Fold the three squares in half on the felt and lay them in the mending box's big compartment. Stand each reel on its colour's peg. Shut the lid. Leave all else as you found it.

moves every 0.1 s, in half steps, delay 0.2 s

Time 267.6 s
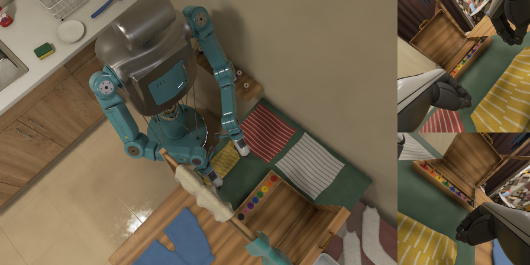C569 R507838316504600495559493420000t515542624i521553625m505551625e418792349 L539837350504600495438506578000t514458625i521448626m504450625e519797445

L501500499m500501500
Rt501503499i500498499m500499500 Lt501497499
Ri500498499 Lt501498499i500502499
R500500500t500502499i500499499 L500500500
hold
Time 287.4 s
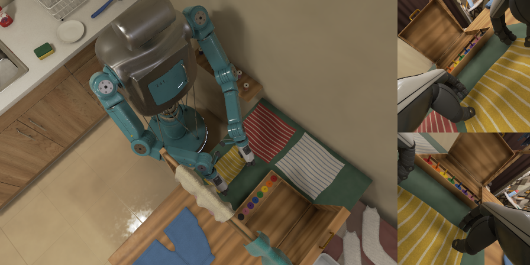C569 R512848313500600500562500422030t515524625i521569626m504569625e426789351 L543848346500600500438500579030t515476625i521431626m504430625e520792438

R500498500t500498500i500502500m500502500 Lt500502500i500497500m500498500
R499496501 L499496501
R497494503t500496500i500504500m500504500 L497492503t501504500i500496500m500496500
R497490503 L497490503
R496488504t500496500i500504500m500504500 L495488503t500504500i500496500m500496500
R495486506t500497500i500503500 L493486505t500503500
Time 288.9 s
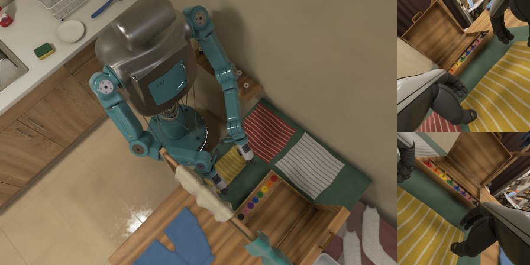C569 R512844313500600500562500422040t515519625i521574626m504574625e426789351 L544844346500600500438500579040t515481625i521426626m504426625e521792439

R512504489501500501500t500502500 L514504491501500501500t500499500i500502500m500501500
R511504491t500506499i500495499m500498500 L511504491t500496499i500505499m500503499
R507506495t500503500i500497500m500496500 L508506494t500500501i500501500m500501500
R504506496t500504499i500497499m500498499 L505506497t500499500i500501500
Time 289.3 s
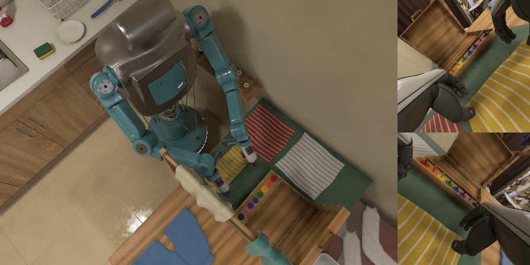C569 R515845310499600501562501422033t515524624i521570625m504572625e430786351 L547845344499600501438499579032t515476624i521430625m504428625e522789435

R503508497t500499500i500499500m500499500 L501508499t500494499i500504499m500502500
R501512499t500502500i500498500m500499500 L501512499t500499499i500499500m500500501
R500516500t500507499i500495500m500497500 L500516500t500495499i500502500m500501500
R500518500t500499500i500501500m499500500 L500516500t500503501i500498501m500502500
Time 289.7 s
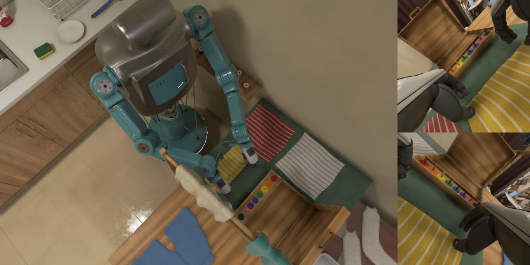C569 R515847310499600501562501422027t515526624i521568625m504570625e432786351 L547847344499600501438499578026t515472624i521433625m504429625e521789434

R499516501m500499500 L500514500
R499512501 L500510500
R499506501
R495502503
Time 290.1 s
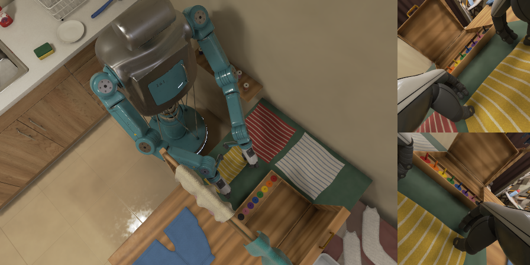C569 R515850310499600501562501422027t515526624i521568625m504568625e432786352 L547850344499600501438499579028t515474624i521432625m504431625e520789434

R492500506
R490500508
R489500509e483506492
R489500512
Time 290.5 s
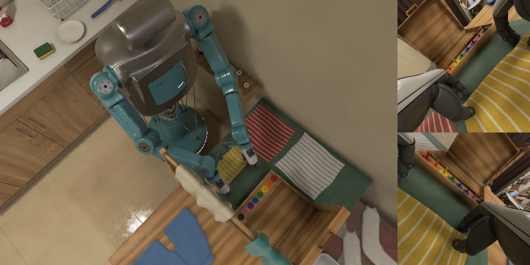C569 R514851311499600500562501422028t515526624i521568625m504568625e430788352 L547850344499600501438499579028t515474625i521431625m504431625e520789434

R489500509
R493500507t500502500i500499500 Li500501500m500501500
R495500506t500507499i500496499m500498499
R496502504t501513497i500492498m500496499 Lt500499500i500502500m500502500
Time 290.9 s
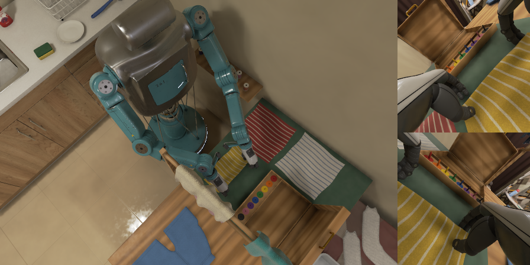C569 R512850313499600500562501422028t515526624i521568625m504568625e427789351 L547850344499600501438499579028t515474625i521431625m504431625e520789434

R496502502t501514497i500491498m500495499 Lt500496499i500503499m500501500
R496500502m500496499 L499502501t500498500i500502500m500502500
R497500503i499496500m500497500 Lt500496499i500502499m500501500
R497500503t500501500m500497500 L499500501t500499500i500501500
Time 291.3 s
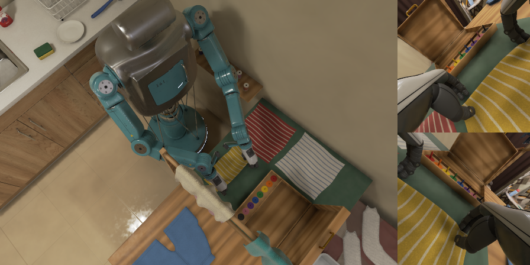C569 R511851314499600500562501422006t516540621i521559623m504563624e426790352 L547851344499600501438499579023t515472624i521434625m504433625e520789434

R497500503t500498501i500500501 L499500501t500498500i500501500
R497500503501500501500t499497501 L499500501t500494499i500503500m500502500
Rt499496502i500502501m500501501 L497500503t500501500i500499500m500500501
Rt499493502i500503501m500502501 L497500503t500496499i500502500m500502500
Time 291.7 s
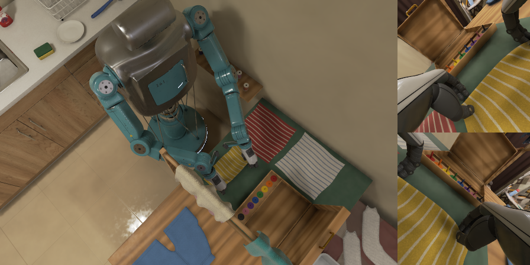C569 R510851314499600501562501422005t516540622i521559624m504560624e425790352 L547850344499600501438499579019t515470624i521436625m504434625e520790434

R499500501t499492502i500504501m500503501 L497500503501500501500t500501501i500500501
Rt500495502i500502501m500501501 L496500502t500499500i500501500
L496500502t500494499i500504499m500503499
Lt501487496i500508497m500505498
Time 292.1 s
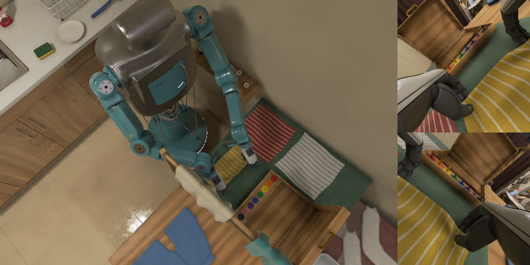C569 R510851315499600501562502422016t515532624i521562625m504563625e425790352 L546850345499600501438498578017t515468624i521437625m504436625e520790435

L499502501i500508498
Rt500499500 Lt500504501i500497501m500498501
Lt499511503m500498502
Li500494502
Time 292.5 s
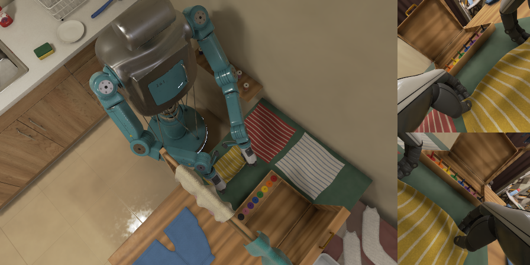C569 R510851315499600501562502422015t515532625i521562626m504562625e425790352 L546851345499600501438498579001t516458621i521444623m504440623e520790435

hold
L500500500t500502501
Rt500499500
hold
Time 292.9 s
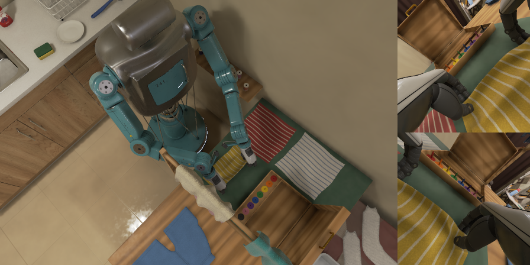C569 R510851315499600501562502422016t515532624i521562626m504562625e425790352 L546850345499600501438498579016t515469624i521438625m504438625e520790435

R499500501t500501500i500499500m500499500 Lt500498500i500501500m500501500
hold
R499500501t500502500i500498500 Lt500498500
R499500501t501508498i500494498m500497499 L499502501t501493498i500504499m500502499
R497500503t501513496i500491497m500495498 Lt501489497i500507498m500504499
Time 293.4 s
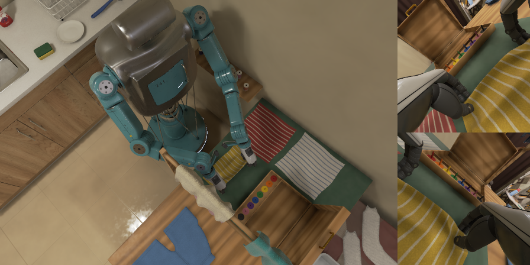C569 R510851315499600501562502422014t515533624i521561626m504562625e425790352 L546850345499600501438498579014t515468625i521438625m504439625e520790435

Rt501515495i500490497m500494498 L499500501t501485495i500510497m500505498
R497500500
R497500500 Lt501492497m500503499
Ri499494498m500497499 L499500501i499505498
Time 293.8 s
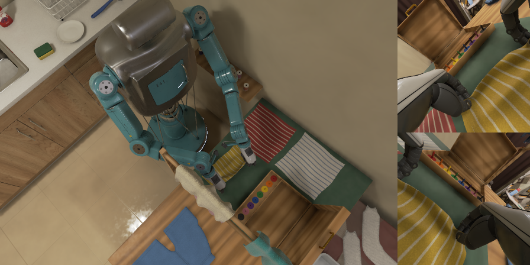C569 R509851315499600501562502422000t516541622i521555624m504557624e424791352 L546851345499600501438498579000t516458622i521445624m504442624e520791436

R499500501t501509497 Li499506498
R497500503i500493498 Lt501491497m500503499
Rm500497499 L500500500
R499500501t501510497
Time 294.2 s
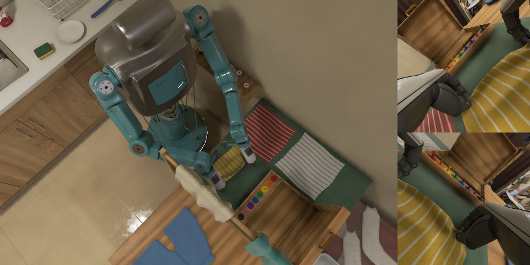C569 R509851316499600501562502422000t516541622i521555624m504557624e423791352 L545851346499600501438498579000t516458622i521444624m504443624e520791436

Rm500496499 Li500507498
Ri499492497 Lm500503499
Rt500511496
Lt501490496i499507497
R500496500 L499496501m500503499
R500490500499500499500 L499490501499500499500
R501482499 L497484503
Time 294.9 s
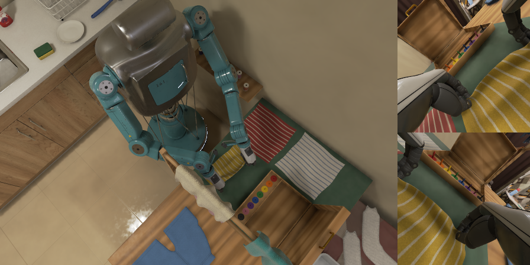C569 R508850316499600501562502422000t516541623i521555625m504557625e423791352 L545850346499600501438498579000t516458622i521445624m504444624e520791436

R503478497499500499500 L497480503497498497500
R505476494497500497500 L499476501
R505474494497500497500 L500474500499500499500
R508470494496500496500 L500472500497502497500e513498509
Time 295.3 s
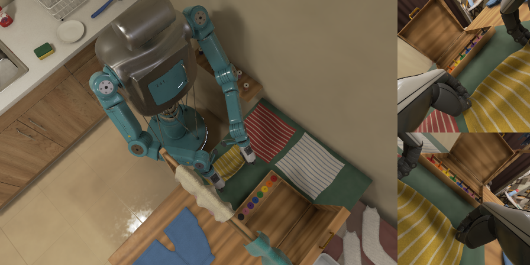C569 R509846315500600499562499422000t516541623i521555625m504557625e422791351 L545846346500600499437501578000t516458622i521445624m504444624e521792438

R508468494491502492500m500495498 L501470499493500493500e511500515
R510466492485504489500 L504466496490500491500
R512464489484506488500 L505464494490500491500
R516460485484506488500 L511462491488500492500
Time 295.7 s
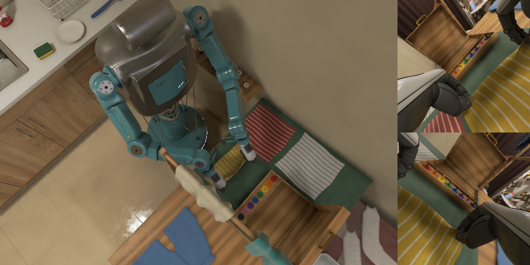C569 R511839313505600493561491421000t516541623i521555625m504556625e421791350 L545839345505600494438507578000t516458622i521445624m504444624e523792441

R520458483485504489500 L515458486488500492500
R522454482485504489500 L518454483488500489500
R524452479484504488500 L520450480488500489500
R527450476484504488500 L523448478488500489500
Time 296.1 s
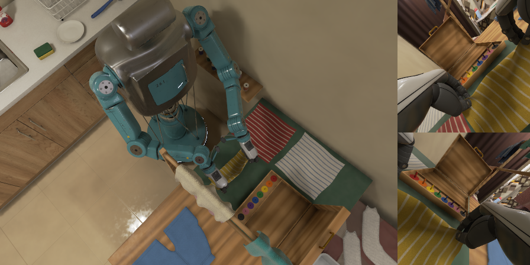C569 R515830309513597481557477421000t516541623i521555625m504556625e422790350 L549830343511598486439518577000t516458622i521445624m504444624e524791442

R528448474484506488500 L527446476488500492500
R531444471484506488500e524480492 L528444474488500492500
R532442470482504490500i499491496 L530442473490500491500
R527450476487502491500 L524450476491500492500
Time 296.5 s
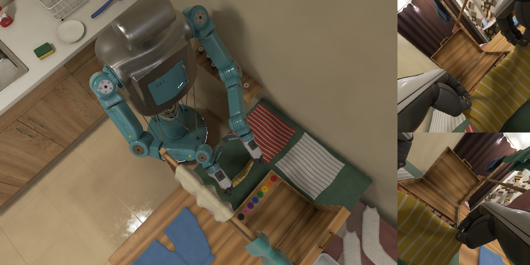C569 R522818303520593469551463422000t516541623i521555625m504556625e427787349 L554819337518596477440529575000t516458622i521445624m504444624e526788439

R515474489494502495500 L512474487494500495500
Rt501511496 L503494497
L500500500
hold
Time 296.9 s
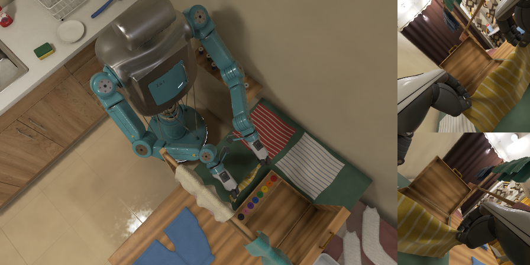C569 R526812300523590463548456424000t516541623i520555625m504556625e430785349 L558812334522594473441534573000t516458622i521445624m504444624e528786437

hold
hold
hold
hold
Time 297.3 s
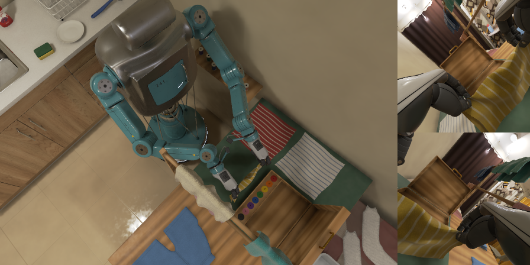C569 R525812300524590463548456424000t516541623i520556625m504556625e430785349 L558812334522594473441535573000t516458622i521445624m504444624e528786437

hold
hold
hold
hold
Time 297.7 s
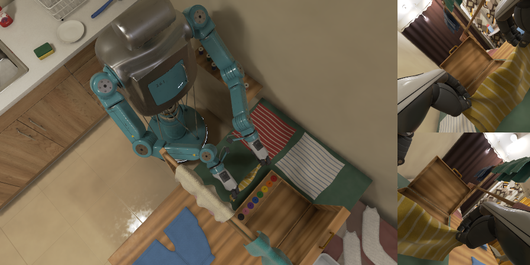C569 R525812300524590463548456424000t516541623i520556625m504556625e430785349 L558812334522594473441534573000t516458622i521445624m504444624e528786437

hold
hold
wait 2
R502498480499502499500 L502498483497504497500
R504496463496504499500 L502496464491506495500
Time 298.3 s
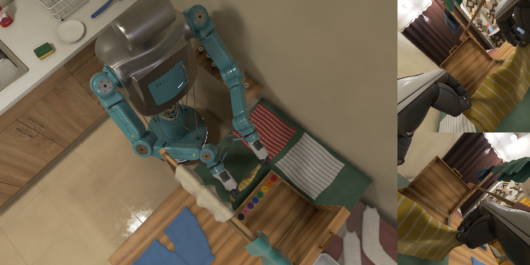C569 R525812300523590463548456424000t516541623i520556625m504556625e430785349 L558812334522594473441534573000t516458622i521445624m504444624e528786437

R505494456496506499500 L503494457488506492500
R506496457497506497500 L502494459488506492500
R506494457497504497500 L502496459488504492500
R503494457497506497500 L502496459488504492500
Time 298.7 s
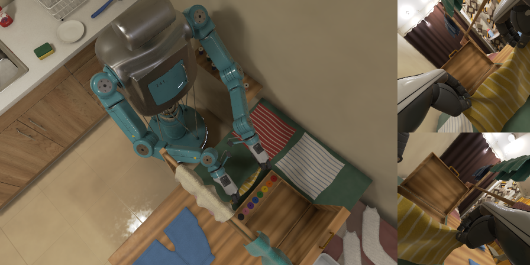C569 R526811291523589460545454423000t516541623i520555625m504556625e433781347 L558811325525591466447542573000t516458622i521445624m504444624e526784433

R505494456497506497500 L503494457490506491500
R506494457496506499500 L505494459490506491500
R506494457496506499500 L504494460488506492500
R504494460497504497500 L504496463490504493500e493472469
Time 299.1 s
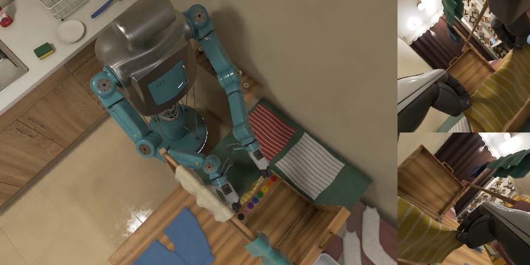C569 R527810283523588458541452423000t516541623i520555625m504556625e437776347 L559810317528587459451550572000t516458622i521445624m504444624e523780426

R503496476499502499500 L501496474
R500498492 L500498492499502499500
hold
hold
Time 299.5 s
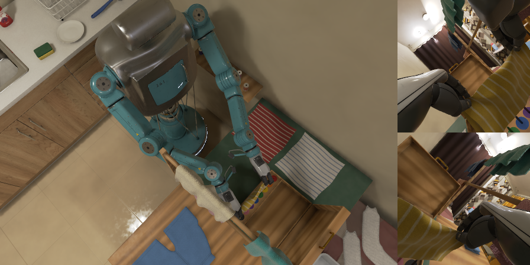C569 R528809276522587456539450422000t516541623i520555625m504556625e441772346 L559809310530583453455556570000t516458622i521445624m504444624e521776422

hold
hold
hold
hold
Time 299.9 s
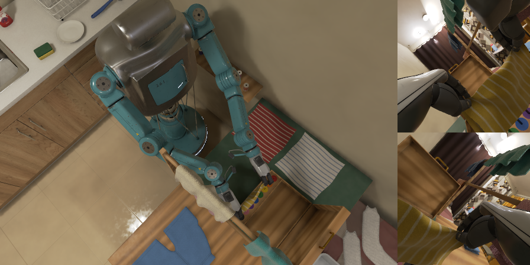C569 R528809276522587455539450423000t516541623i520555625m504556625e441772346 L559809310530583453456556570000t516458622i521445624m504444624e522776422

hold
hold
hold
hold
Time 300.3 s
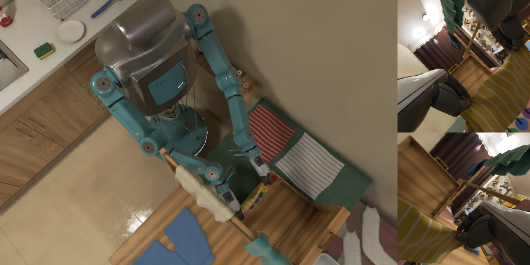C569 R528809276522587455539450423000t516541623i520555625m504556625e441773346 L559809311530583453456556570000t516458622i521445624m504444624e522776422

hold
hold
hold
hold
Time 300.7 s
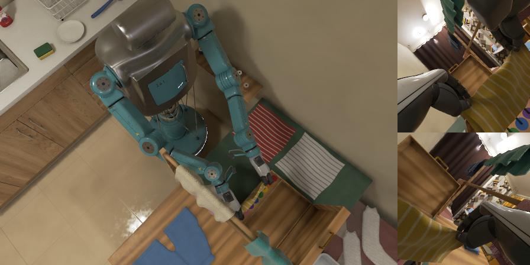C569 R528809276522587455539450423000t516541623i520555625m504556625e441773346 L559809311530583453456556570000t516458622i521445624m504444624e522776422

hold
hold
hold
hold
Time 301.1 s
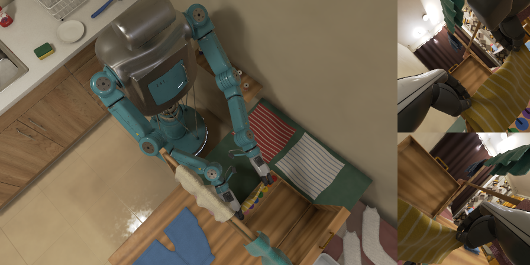C569 R528809276522587455539450423000t516541623i520555625m504556625e441773346 L559809311530583453456556570000t516458622i521445624m504444624e522776422

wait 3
R501500499
Re506506511
Re510514519
Ri500491497e510516522
Re510512522
